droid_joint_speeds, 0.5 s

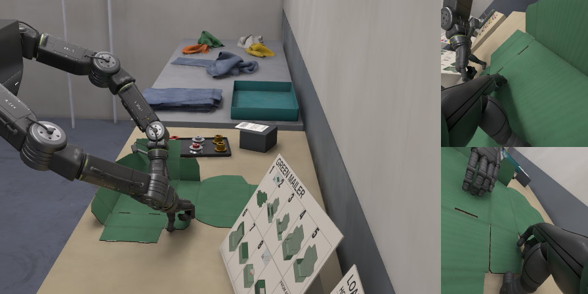R joints 54 30 -74 42 120 -39 -74, 620 -208 2, 9 11 -99, 58 80 14, 30, tips 12 9 91, 13 68 91, 6 36 62, -8 34 56, -17 33 50. L joints 73 10 -121 53 -34 32 100, 534 -7 -4, 1 -1 -100, -5 100 -1, 81, tips 13 32 88, 18 -111 89, 4 -114 88, -10 -111 87, -26 -104 71. Torso joints 791. Base. Camera 678 -1642 787, 4 93 -36, 100 -3 2

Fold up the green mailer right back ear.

[-0.10, 0.13, 0.21, 0.20, 0.14, 0.02, -0.16, 0.65, 0.001, 0.003, 0.000, 0.000, 0.000, 0.000, 0.000, 0.000, 0.000, 0.000, 0.000, 0.000, 0.000, 0.000, 0.000, 0.00, 0.00, 0.00, 0.00, 0.00, 0.00, 0.00, 0.00, 0.000, 0.000, 0.000, 0.000, 0.000, 0.000, 0.000, 0.007, 0.003, 0.000, 0.000, 0.000, 0.000, 0.000, 0.000, 0.000, 0.000, 0.000, 0.000]
